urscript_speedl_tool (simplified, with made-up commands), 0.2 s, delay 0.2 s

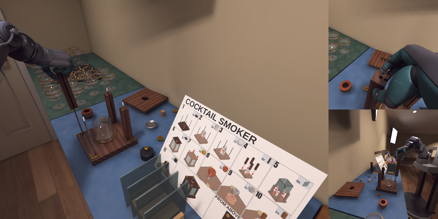R -376 271 634, -23 90 36, 70 -10 70, 23, tips 14 28 123, 22 67 122, 5 64 124, -8 28 64, -17 31 56. Base. Camera 1457, -1 56 83, 100 2 0

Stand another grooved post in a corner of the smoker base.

speedl(in_tool([-0.068, -0.010, 0.142, 0.02, -0.05, 0.03]), a=5)
rq_move(233)
set_thumb([0.000, 0.000, 0.000])
set_index([0.000, 0.000, 0.000])
set_middle([0.000, 0.000, 0.000])
set_ring([0.000, 0.000, 0.000])
set_little([0.000, 0.000, 0.000])
set_base([0.000, 0.000, 0.00])
